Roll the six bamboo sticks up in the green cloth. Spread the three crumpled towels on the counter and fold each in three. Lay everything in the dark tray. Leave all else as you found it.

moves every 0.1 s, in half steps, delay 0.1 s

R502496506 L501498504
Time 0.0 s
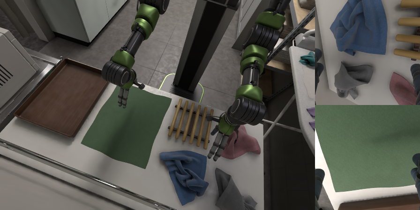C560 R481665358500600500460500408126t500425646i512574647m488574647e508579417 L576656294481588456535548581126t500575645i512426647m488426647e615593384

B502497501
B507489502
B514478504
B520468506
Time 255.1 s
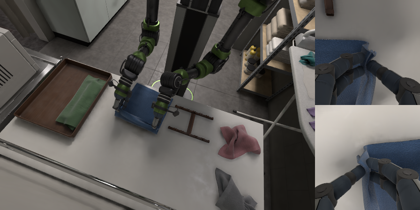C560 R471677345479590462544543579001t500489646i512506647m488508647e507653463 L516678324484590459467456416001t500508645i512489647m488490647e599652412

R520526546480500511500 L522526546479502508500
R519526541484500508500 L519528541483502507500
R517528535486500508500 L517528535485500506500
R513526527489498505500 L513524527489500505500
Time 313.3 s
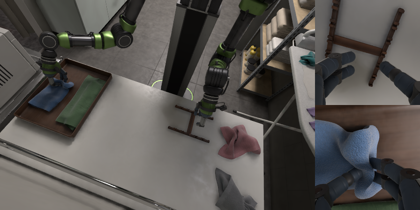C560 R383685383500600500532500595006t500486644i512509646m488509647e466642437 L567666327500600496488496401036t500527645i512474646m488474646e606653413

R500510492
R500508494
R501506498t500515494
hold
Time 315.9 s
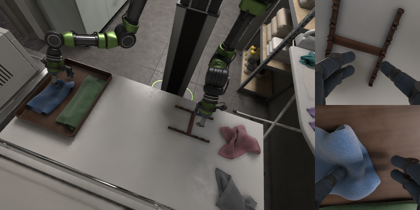C560 R386686389500600499532501595068t500458646i512542647m488542647e470645441 L567666327500600496488496401036t500527645i512474646m488474646e606653413

R507502513
R509502510t500502500
R509502510t500501500
R509502512
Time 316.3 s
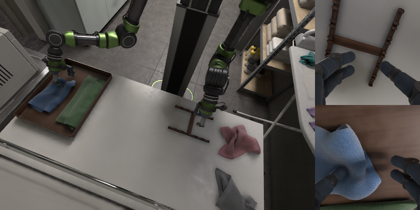C560 R387686391500600499532501595066t500459646i512542647m488542647e471645442 L567666327500600496488496401036t500527645i512474646m488474646e606653413

R507502513
Rt500501500
Rt500500499
hold
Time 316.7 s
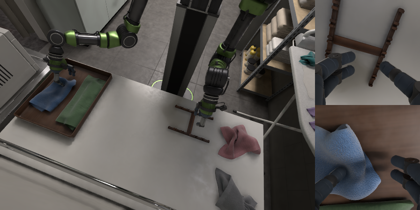C560 R388686392500600499532501595067t500458645i512542647m488542647e472646442 L567666327500600496488496401036t500527645i512474646m488474646e606653413

hold
R503492503500500500500t500509501i500492500m500492500
R502480501496500501500t500513501i500488500m500488500
R499460498488500503500i500488500m500488500
R496444493483500507500t500512500i500488500m500488500
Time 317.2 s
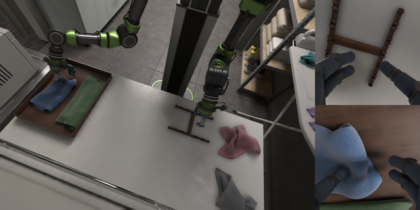C560 R388683392499600497532503595048t500467646i512533647m488533647e472646443 L567666327500600496488496401036t500527645i512474646m488474646e606653413

R488440478475500509500t500503499i500497499m500497499
R482446463470500510500t500514496i500489498m500489498
R471460444468500511500t500504500i500495500m500495500
R463470429470500510500t500512497i500491498m500491498
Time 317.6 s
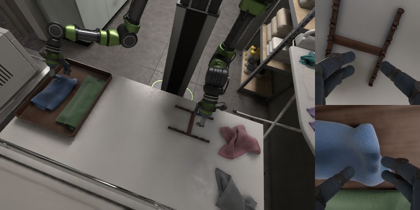C560 R384674386493598480532521592028t500478644i512524646m488524646e471646443 L567666327500600496488496401036t500527645i512474646m488474646e606653413

R458480420473500509500t500498502i500499501m500500501
R458488418473500509500t500507499i500494499m500494499
R459496416474500511500t500495502i500502501m500502501
R460504418474500511500t500496501
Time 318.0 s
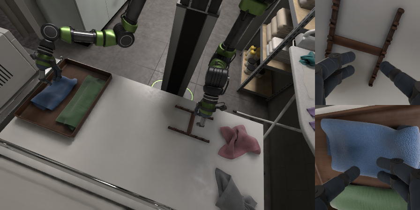C560 R376672371488593465530537588021t500482644i512520646m488520646e466643440 L567666327500600496488496401036t500527645i512474646m488474646e606653413

R462510417473500509500m500503501
R462518419475500509500
R466528426477500508500
R471534437479500508500
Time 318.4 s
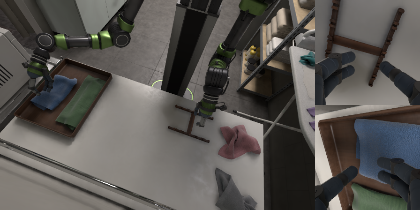C560 R370674357484587453528550582029t500476645i512522646m488523646e461639435 L567666327500600496488496401036t500527645i512474646m488474646e606653413

R482538455485500506500
R489538474
R497532488497502503500
R501522496
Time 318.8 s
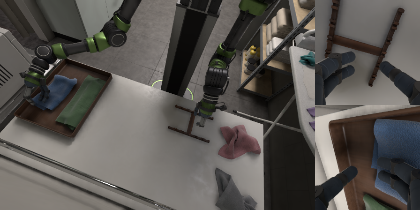C560 R366681349482582446527557578029t500476645i512523646m488523646e458636432 L567666327500600496488496401036t500527645i512474646m488474646e606653413

R503510495498500501500
R502502491
R502500485
R502498477
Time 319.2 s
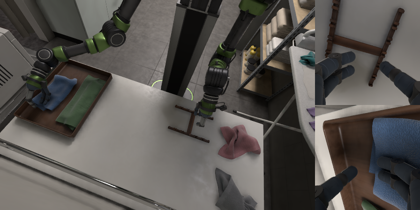C560 R366683348482582446527557578029t500476645i512523646m488523646e457635431 L567666327500600496488496401036t500527645i512474646m488474646e606653413

R501498473
R502498468i500501501
R503498470
R502496468
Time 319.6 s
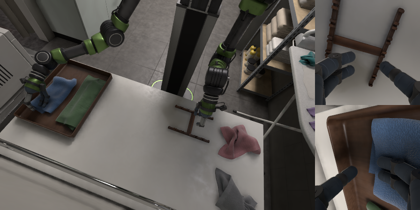C560 R366683342482582446527557578029t500476645i512523647m488523646e455633428 L567666327500600496488496401036t500527645i512474646m488474646e606653413

R502498468
R500498469
R501498471m500501500
R501498473
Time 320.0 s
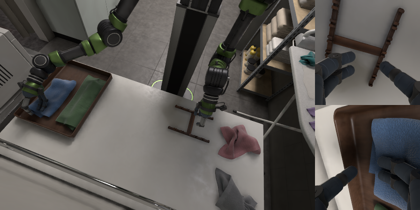C560 R365684338482582446527557578029t500476645i512523647m488523646e453630425 L567666327500600496488496401036t500527645i512474646m488474646e606653413

R502496477
R502498485
R502498493
hold
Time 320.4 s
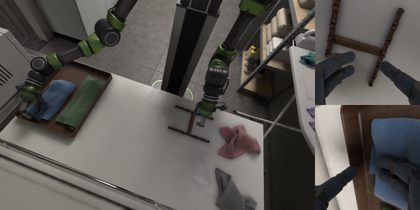C560 R365684334482582446527557578030t500476645i512523647m488523646e452628423 L567666327500600496488496401036t500527645i512474646m488474646e606653413

hold
Ri500500499
hold
R502496501t500495500i500504499m500504500
R502486501t500493500i500509500m500508501
R505470503i500510500m500509501
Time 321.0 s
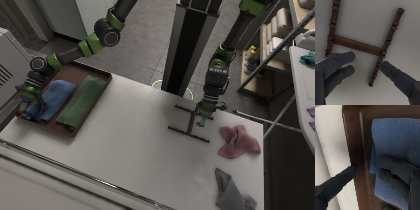C560 R365683333482582446527557578038t500472645i512527646m488527647e452628423 L567666327500600496488496401036t500527645i512474646m488474646e606653413

R511444510t500496500i500508500m500509500
R519422518502500501500i500502500m500505500
R544414526508496498500m500500499
R570416529515494496500i500498501m500497500
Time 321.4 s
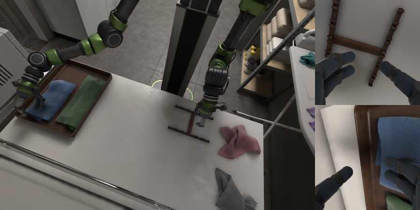C560 R370670336483583448526555579046t500469645i512532646m488533647e456633425 L567666327500600496488496401036t500527645i512474646m488474646e606653413

R594430529523492492500
R607442528527490493500
R617460527527490493500i500499500
R621474526527490493500
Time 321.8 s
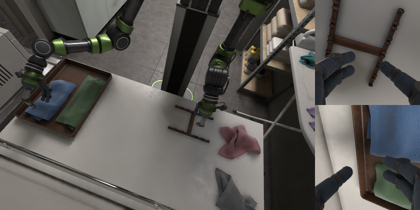C560 R388661341489591460523541588044t500469645i512530647m488530647e465639428 L567666327500600496488496401036t500527645i512474646m488474646e606653413

R625488525525488491500
R625494525523488492500
R625498525519488495500
R625498525517488495500
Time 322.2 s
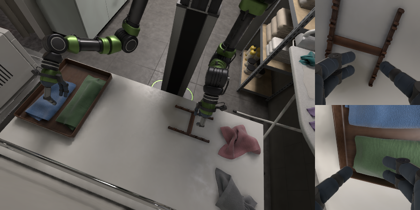C560 R407660345494595471519530593044t500469645i512530647m488530647e475644431 L567666327500600496488496401036t500527645i512474646m488474646e606653413

R626498523517488495500
R625498521517488495500
R626500516516486498500
R626500514514486498500
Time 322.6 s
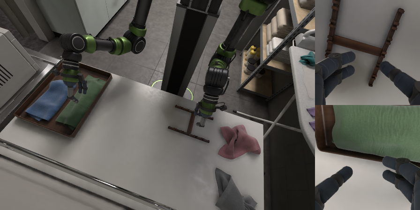C560 R432660349497598481512519597044t500469645i512530647m488530647e485648434 L567666327500600496488496401036t500527645i512474646m488474646e606653413

R627500510514486498500
R626498506512486497500
R627500502512486497500
R626502498510486497500
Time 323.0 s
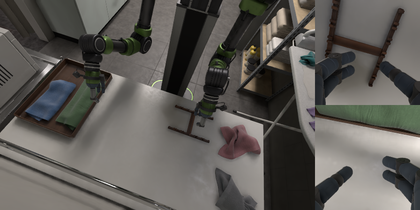C560 R451660350499599487505513599044t500469645i512530647m488530647e493650438 L567666327500600496488496401036t500527645i512474646m488474646e606653413

R625506496510484499500
R622508493508484500500
R616508492506484500500
R603508491506486498500
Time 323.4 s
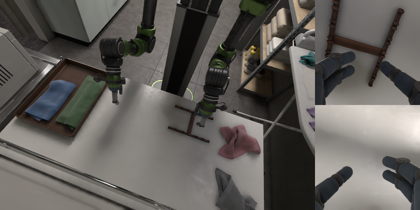C560 R473661349500600493495507600044t500469645i512530647m488530647e499651440 L567666327500600496488496401036t500527645i512474646m488474646e606653413

R578506492504488499500
R554504494
R528500497
R512500499499498498500
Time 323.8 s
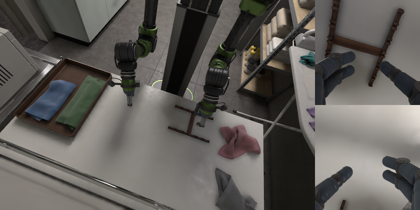C560 R484663348500600495490505599044t500469645i512530647m488530647e501651440 L567666327500600496488496401036t500527645i512474646m488474646e606653413

R502498501
hold
hold
hold
hold
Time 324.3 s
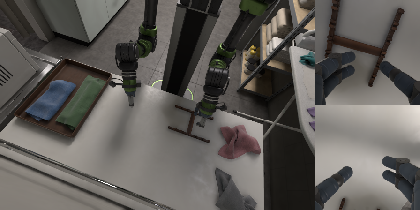C560 R485662348501600495489505599044t500469645i512530647m488530647e501651440 L567666327500600496488496401036t500527645i512474646m488474646e606653413

R499498502
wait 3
L504498501498496501500t500504500i500496500m500496500
L509498502498490501500
L515500502496482501500
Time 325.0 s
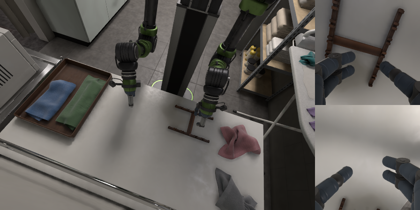C560 R484662348501600495489505599044t500469645i512530647m488530647e501651440 L568666327500600496490496401041t500529645i512472647m488471646e606653413

L519500501494474500500
L525500500492466500500
L529500501489460499500
L533502502489456499500
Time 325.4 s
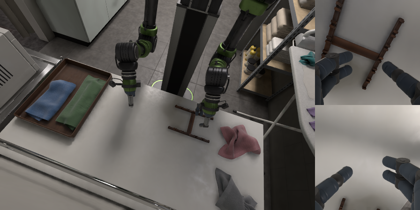C560 R484662348501600495489505599044t500469645i512530647m488530647e501651440 L571666327501600492506492400044t500531645i512470647m488470646e607653415

L533504502489456499500
L533506500491456496500
L533506500491456496500
L535506499490456494500
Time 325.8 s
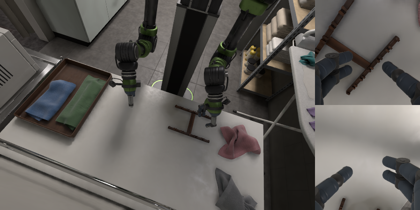C560 R484662348501600495489505599044t500469645i512530647m488530647e501651440 L577667326505599487532486406044t500531645i512470647m488470646e608653417

L535506499490456494500
L535508499490456494500
L535510499490456494500
L537510499490458492500
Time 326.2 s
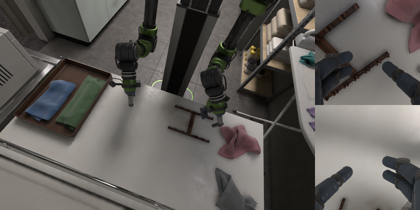C560 R484662348501600495489505599044t500469645i512530647m488530647e501651440 L583668326512598483555480419044t500531645i512470647m488470646e608653417

L537512499490458492500
L537512499489458490500
L535514499491456490500
L535516499493456489500
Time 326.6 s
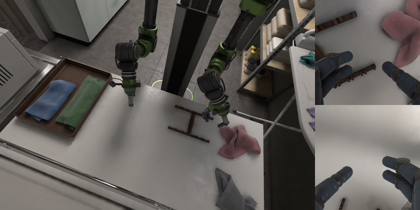C560 R484662348501600495489505599044t500469645i512530647m488530647e501651440 L590671325521596481573472438044t500531645i512470647m488470646e607653415

L534518497495456489500
L534522497494458487500
L534522497494458487500
L533522500495460489500
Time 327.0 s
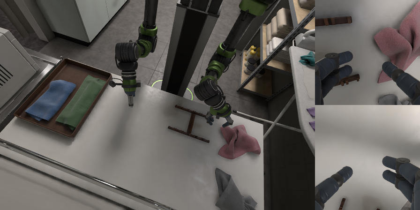C560 R484662348501600495489505599044t500469645i512530647m488530647e501651440 L596674325532593485584464460044t500531645i512470647m488470646e605652411

L529518499496464491500
L522514498498474492500
L515510500498482494500
L508504500499490496500
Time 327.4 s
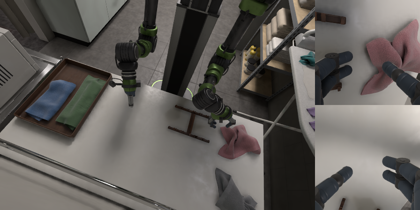C560 R484662348501600495489505599044t500469645i512530647m488530647e501651440 L601678324541591490589458480044t500531645i512470647m488470646e603652408

hold
hold
hold
L502500499499500498500
L505502497497496497500
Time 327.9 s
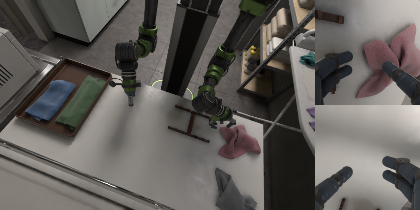C560 R484662348501600495489505599044t500469645i512530647m488530647e501651440 L602678324542590491589457482044t500531645i512470647m488470646e603652407

L510506491494492493500
L515508488492488492500
L519512485489486489500
L522516482486482487500
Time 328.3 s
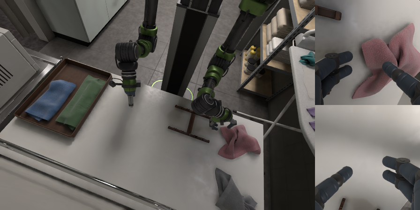C560 R484662348501600495489505599044t500469645i512530647m488530647e501651440 L604679322547588490587452489044t500531645i512470647m488470646e602651405

L524520481486482487500
L525522485489484489500
L523524492491488490500
L518522499494490493500
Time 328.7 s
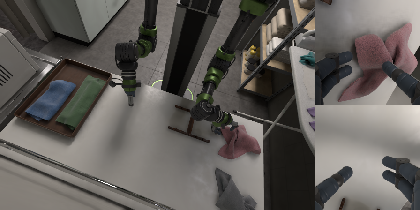C560 R484662348501600495489505599044t500469645i512530647m488530647e501651440 L608683319554583489584445501044t500531645i512470647m488470646e601651403

L511516503
L507510504498498499500
L505506503
L505502503
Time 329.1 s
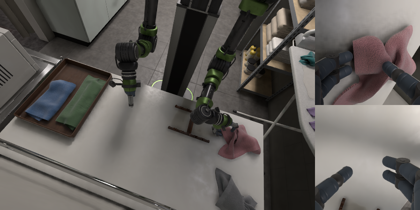C560 R484662348501600495489505599044t500469645i512530647m488530647e501651440 L610686319556582489583444504044t500531645i512470647m488470646e602651403

L507500502
L509498502
L513498503
L515498502
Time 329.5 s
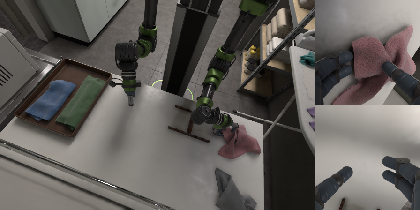C560 R484662348501600495489505599044t500469645i512530647m488530647e501651440 L611686319556582488583444504044t500531645i512470647m488470646e602651403

L516500504
L513500503
L509500502
L506498500
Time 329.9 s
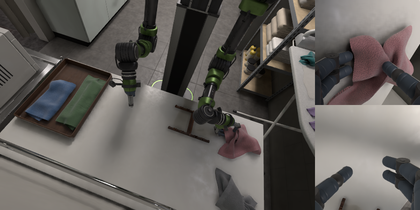C560 R484662348501600495489505599044t500469645i512530647m488530647e501651440 L614686319556582489583444504044t500531645i512470647m488470646e603651404

hold
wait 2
Lt500496500i500504500m500504500
L501500502501502502500t500497500i500503500m500503500
L502502501500504506500t500491498i500507499m500507499
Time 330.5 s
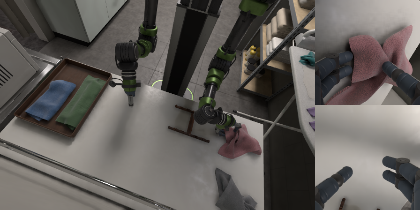C560 R484662348501600495489505599044t500469645i512530647m488530647e501651440 L614686319556582488583444504039t500528645i512472647m488472646e603651404

L502502501501506510500t500485496i500512497m500511497
L504502501502508514500t500485496i500512497m500512497
L504502499502510516500t500491498m500508498
L504504501503510518500t500498500i500503500m500504500
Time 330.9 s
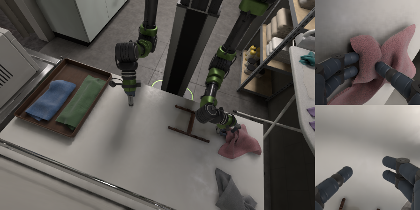C560 R484662348501600495489505599044t500469645i512530647m488530647e501651440 L614687319549586487587451500014t500514642i512483644m488483644e604652406

L504504499500510516500t500502502i500500501m500500501
L502504501500510516500t500503502i500499502m500499502
L502502499499510513500t500503502i500499501
L502502501501506510500i500499501m500499501
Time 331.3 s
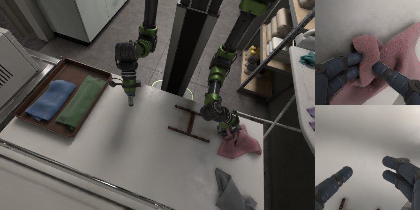C560 R484662348501600495489505599044t500469645i512530647m488530647e501651440 L615687319540590485591459495017t500516643i512483645m488482645e606652409

L502502501502504506500
L502502501501502504500t500502501
hold
Lt500502501
